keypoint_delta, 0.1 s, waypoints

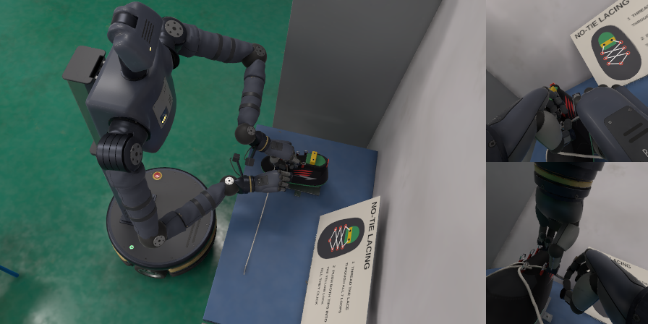R 222 1526 782, 79 58 20, 61 -79 -11, 0, tips 18 38 106, 19 51 108, 7 45 63, -10 43 56, -22 42 51. L 217 1509 817, 33 93 -14, -94 34 8, 4, tips 17 -33 106, 18 -62 108, 6 -44 74, -10 -40 66, -22 -39 60. Base. Camera 1637, 3 87 49, 100 -4 0

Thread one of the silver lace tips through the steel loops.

R501500489498502500498502500t501507496i502492495m500500500r500500500l500500500 L498505486510498499501500499t500501500i500500500m500500500r500500500l500500500 B500500501
